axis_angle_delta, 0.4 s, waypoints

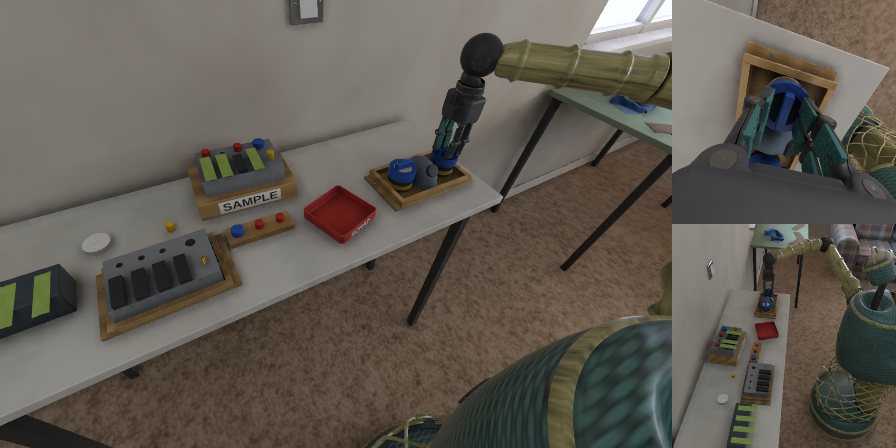R 679 -365 92, 1 1 -100, -100 0 -1, 35. Base. Camera 189 288 568, 58 -37 -73, -49 -87 5

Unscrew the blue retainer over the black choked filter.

position: 0.0 0.0 0.1; rotation: 0.39 -0.92 0.06 0.1; gripper: 0.0
